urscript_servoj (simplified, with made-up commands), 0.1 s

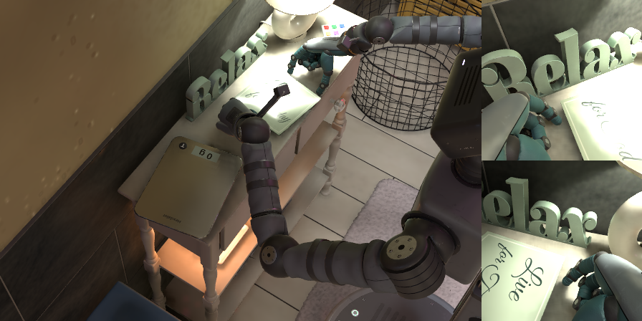R joints 50 71 -61 101 -110 39 -129, 491 -239 18, 7 46 -89, 99 -17 -1, 51, tips 15 2 124, 15 92 125, 6 44 74, -10 40 67, -21 39 60. L joints 53 12 -52 79 43 -62 49, 533 -64 17, -9 -46 -88, -98 18 1, 51, tips 15 -2 124, 16 -92 125, 6 -44 74, -10 -41 67, -21 -39 60. Torso joints 611. Camera -15 859 1485, 29 -47 -84, -84 -55 2
right: servoj([0.8685, 1.2325, -1.0670, 1.7632, -1.9181, 0.6784, -2.2585])
right: rq_move(120)
right: set_thumb([0.015, 0.002, 0.124])
right: set_index([0.015, 0.092, 0.125])
right: set_middle([0.006, 0.044, 0.074])
right: set_ring([-0.010, 0.040, 0.067])
right: set_little([-0.021, 0.039, 0.060])
left: servoj([0.9275, 0.2106, -0.9163, 1.3787, 0.7436, -1.0754, 0.8474])
left: rq_move(120)
left: set_thumb([0.015, -0.002, 0.124])
left: set_index([0.016, -0.092, 0.125])
left: set_middle([0.006, -0.044, 0.074])
left: set_ring([-0.010, -0.041, 0.067])
left: set_little([-0.021, -0.039, 0.060])
set_torso([0.611])

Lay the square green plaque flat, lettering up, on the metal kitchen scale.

right: servoj([0.8644, 1.2168, -1.0702, 1.7694, -1.9533, 0.6798, -2.2266])
right: set_middle([0.007, 0.044, 0.074])
right: set_little([-0.021, 0.039, 0.059])
left: servoj([0.9237, 0.1935, -0.9237, 1.3681, 0.7258, -1.0688, 0.8581])
left: set_middle([0.006, -0.044, 0.075])
left: set_little([-0.021, -0.040, 0.059])
